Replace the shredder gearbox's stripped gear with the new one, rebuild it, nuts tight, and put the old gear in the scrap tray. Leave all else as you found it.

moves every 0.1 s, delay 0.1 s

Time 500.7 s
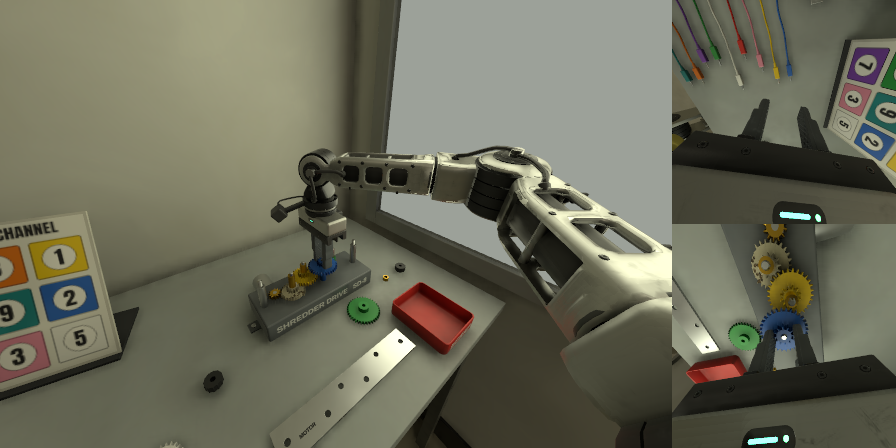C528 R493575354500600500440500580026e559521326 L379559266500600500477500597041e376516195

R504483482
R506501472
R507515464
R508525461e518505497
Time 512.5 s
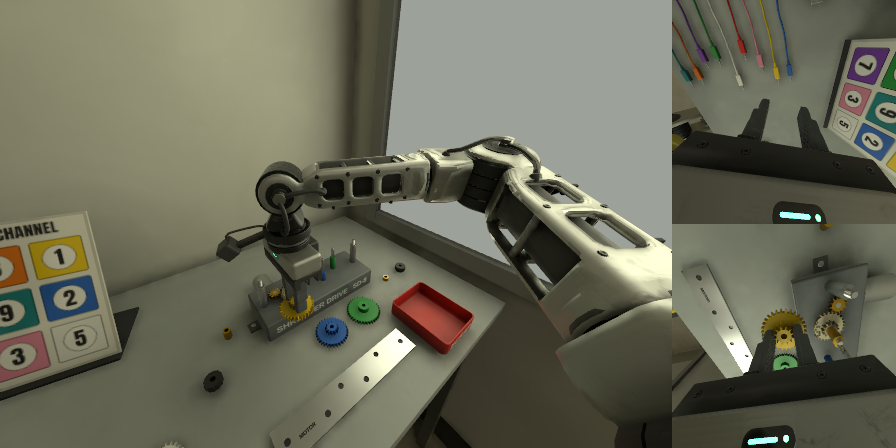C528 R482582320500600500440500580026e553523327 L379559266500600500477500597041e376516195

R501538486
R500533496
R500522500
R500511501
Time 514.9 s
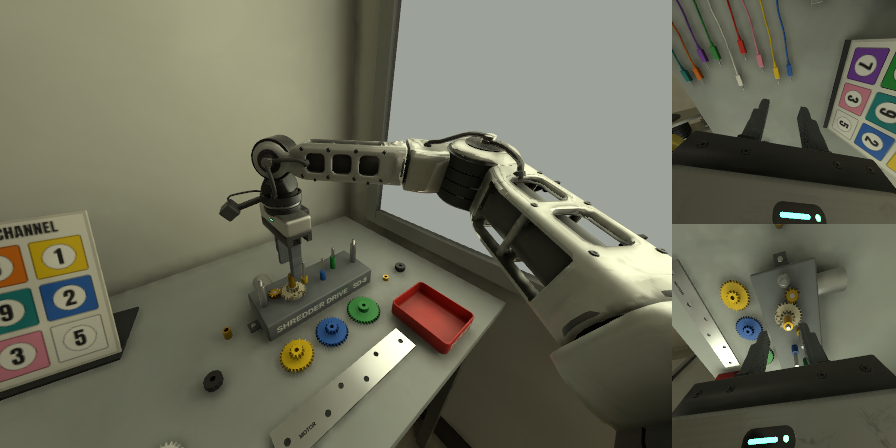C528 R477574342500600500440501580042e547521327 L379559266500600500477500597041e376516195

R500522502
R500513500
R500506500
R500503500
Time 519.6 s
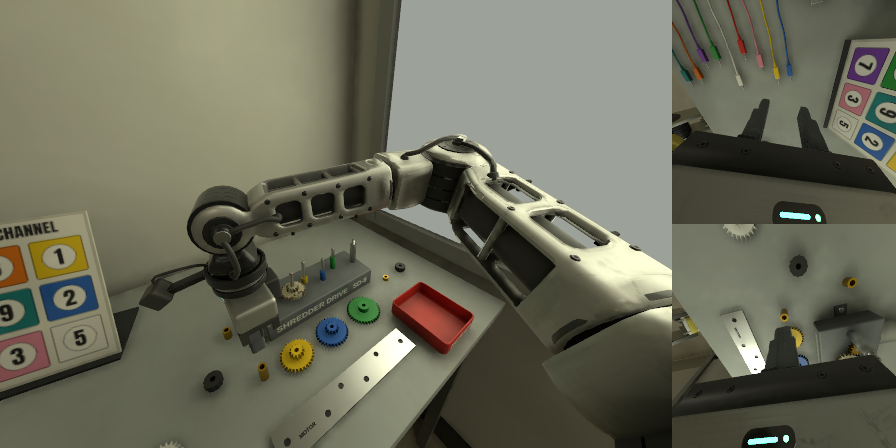C528 R469581305500600500440500580000e538519326 L379559266500600500477500597041e376516195

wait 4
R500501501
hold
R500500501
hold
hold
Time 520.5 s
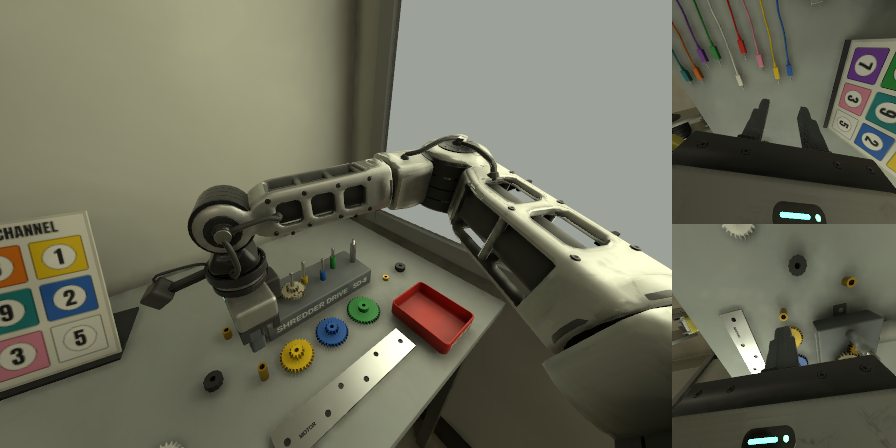C528 R469581306500600500440500580000e538520326 L379559266500600500477500597041e376516195

R501498507499500500540
R503495516499500500540
R505491529500500500540
R507487539500500500511
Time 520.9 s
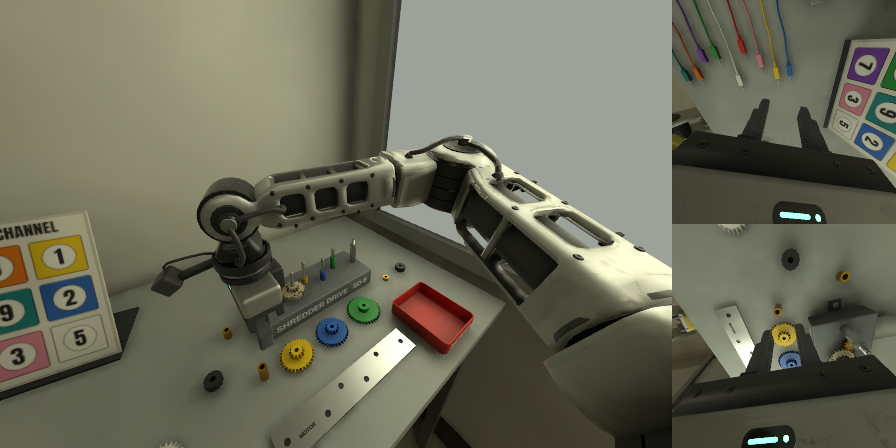C528 R471578313500600499440501580040e542520326 L379559266500600500477500597041e376516195

R508485544
R509485546
R509485546
R508488543e504495499
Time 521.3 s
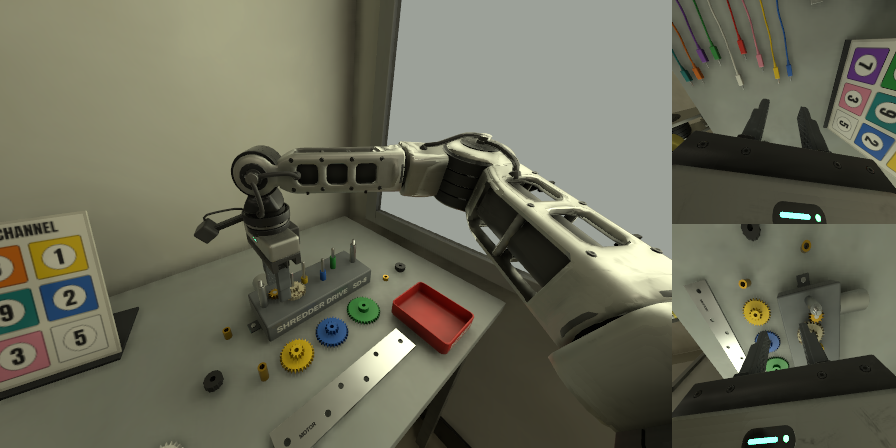C528 R475572333500600499440501580042e546519326 L379559266500600500477500597041e376516195

R505501532
R503516519
R502530509
R501536503501500500500
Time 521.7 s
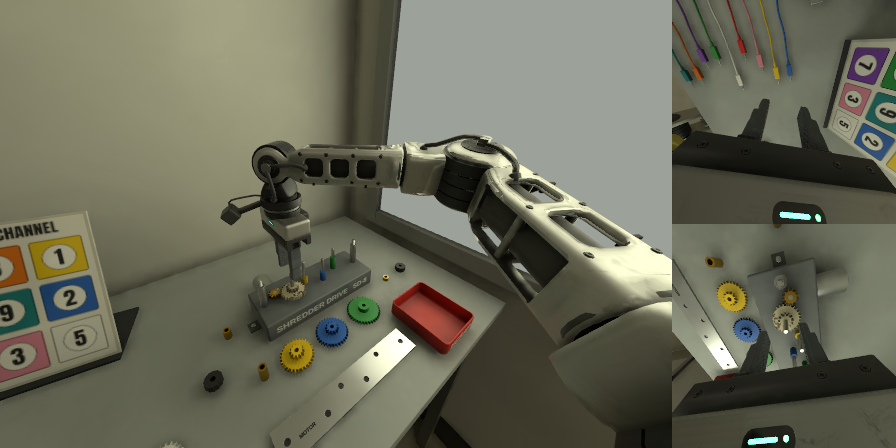C528 R476575342500600499440501580042e547520326 L379559266500600500477500597041e376516195

R500529500
R500518499
R500509499
R500504500
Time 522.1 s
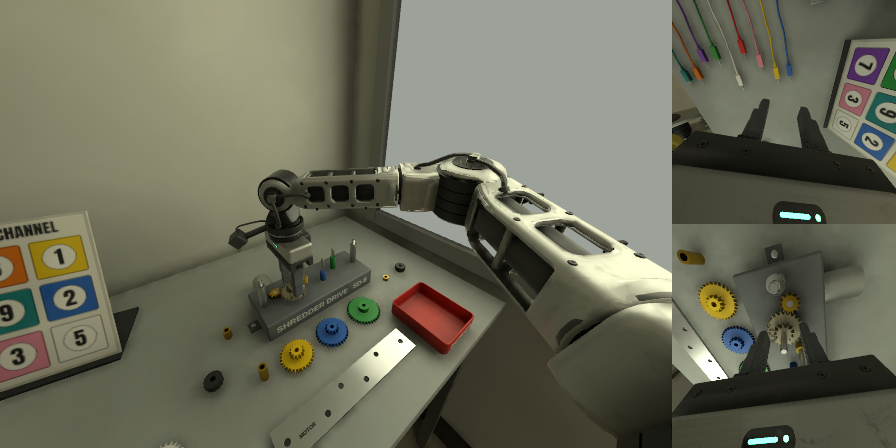C528 R477587342500600500440501580042e547526327 L379559266500600500477500597041e376516195

hold
hold
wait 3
R500500500500500500460
R500500500500500500460
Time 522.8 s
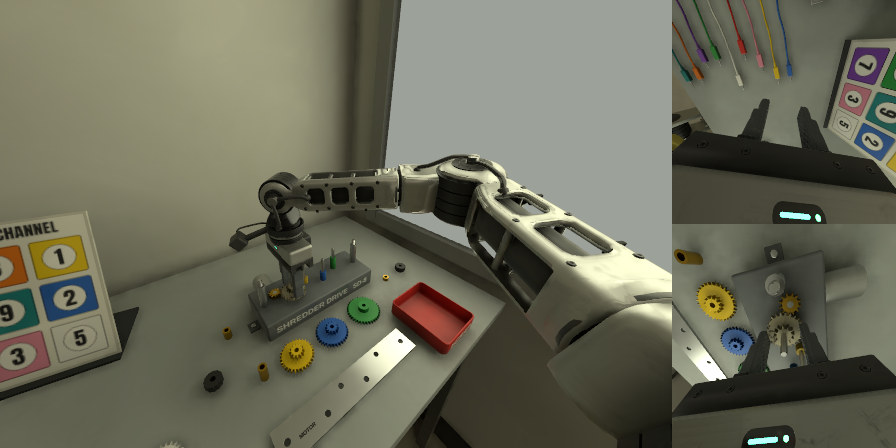C528 R477587342500600500440500580039e547526327 L379559266500600500477500597041e376516195

R500500500500500500473
hold
R500496500
R500488500
R500474500
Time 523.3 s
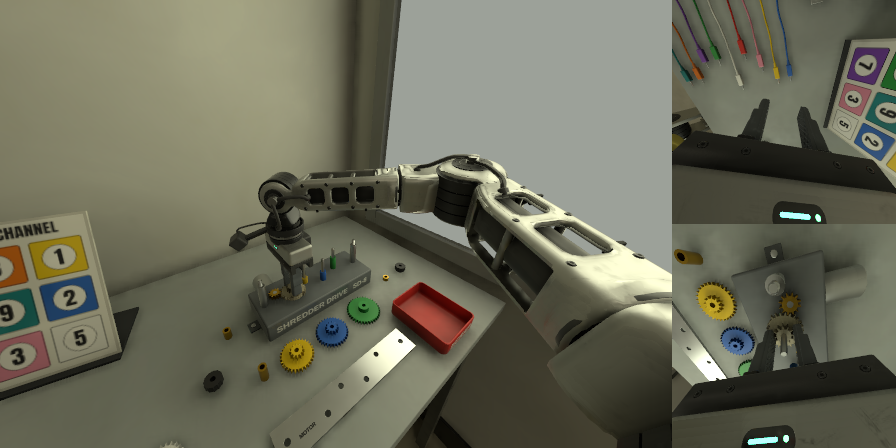C528 R477586342500600500440500580026e547525327 L379559266500600500477500597041e376516195

R500461500
R504459499
R511469498
R524485497
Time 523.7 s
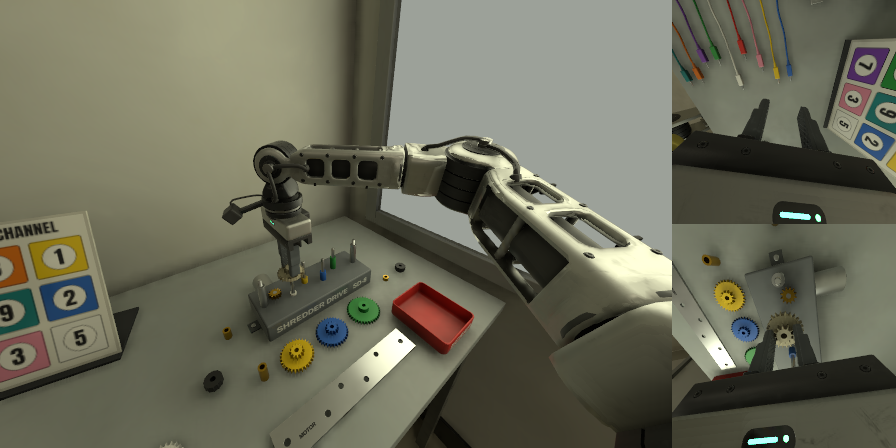C528 R478570342500600500440500580026e549519326 L379559266500600500477500597041e376516195

R537502496
R546512495e547504495
R550515495
R550515494
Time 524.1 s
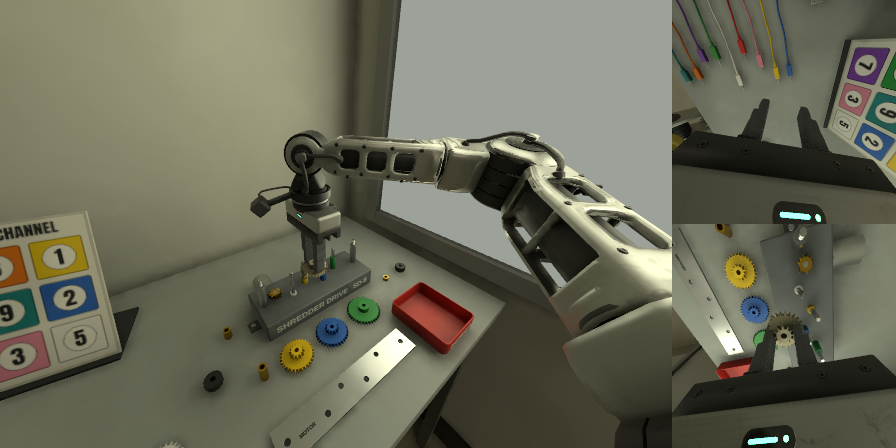C528 R495571340500600500440500580026e568520324 L379559266500600500477500597041e376516195

R550516494 L500500500
R550515495
R550514495
R550515495
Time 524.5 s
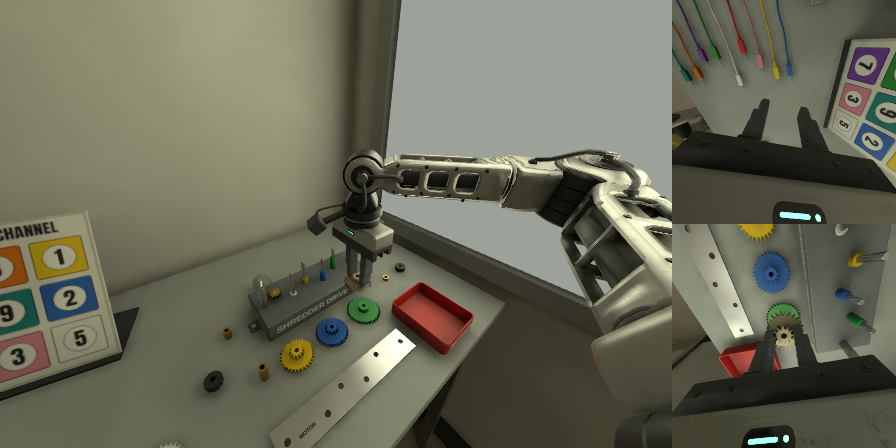C528 R517578337500600500440500580026e588526315 L379559266500600500477500597041e376516195

R550515494
R550515494
R549514495
R541512496
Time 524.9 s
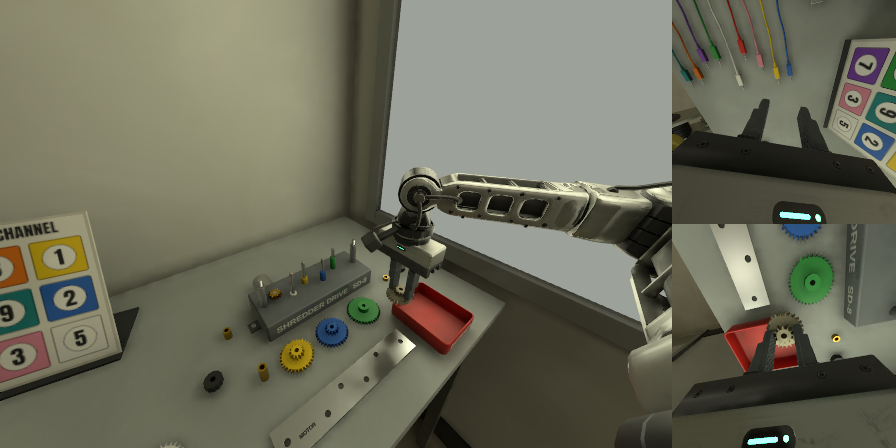C528 R539585335500600500440500580026e605532301 L379559266500600500477500597041e376516195

R529509497
R517505498
R508502499
hold
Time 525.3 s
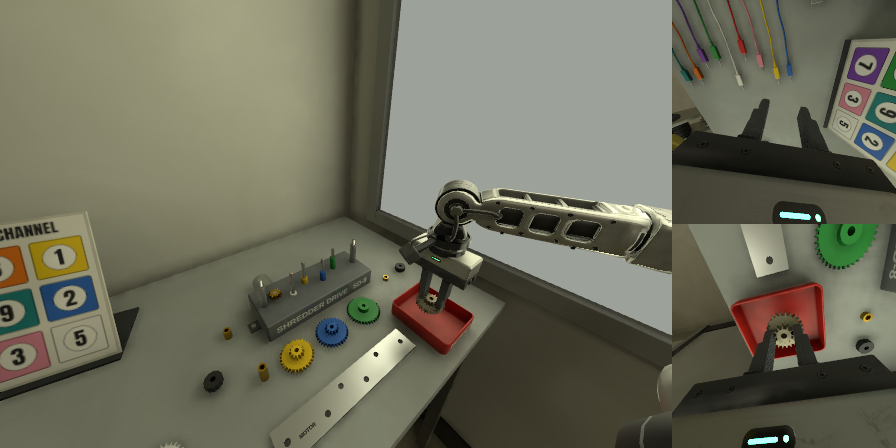C528 R550588333500600500440500580026e610534294 L379559266500600500477500597041e376516195

hold
hold
hold
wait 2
R501511500
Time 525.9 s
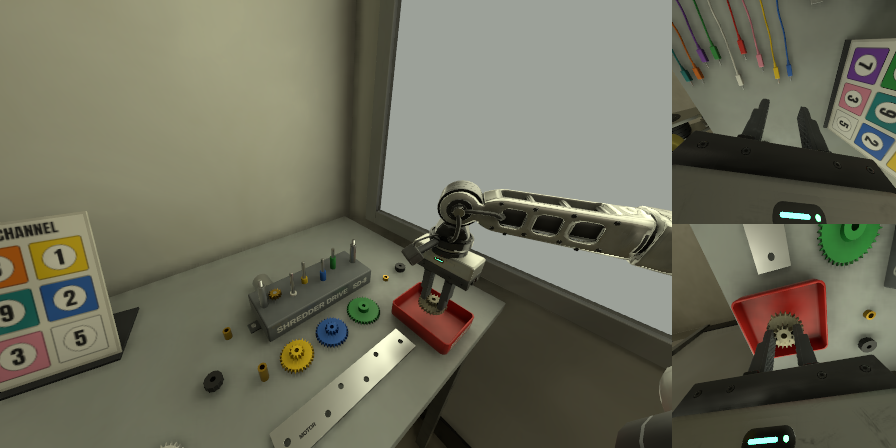C528 R550588333500600500440500580026e610534294 L379559266500600500477500597041e376516195

R501522500
R500524500
R499519500
R500511500
